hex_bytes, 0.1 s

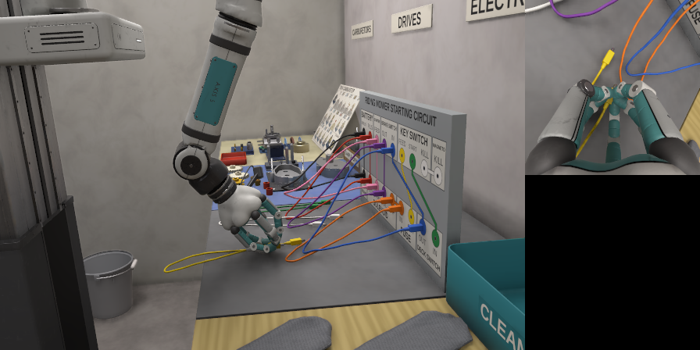R -1 385 912, 59 79 14, -1 19 -98, 6, tips 0 -10 142, 9 -3 142, 5 7 142, -5 13 144, -12 -8 144. Base. Camera 416, -2 25 97, 100 6 0

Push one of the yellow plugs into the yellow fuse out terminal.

8677E4774800800800FFF80081B7F27E68037EC7F07E97E78127E87E88188127E9800800800
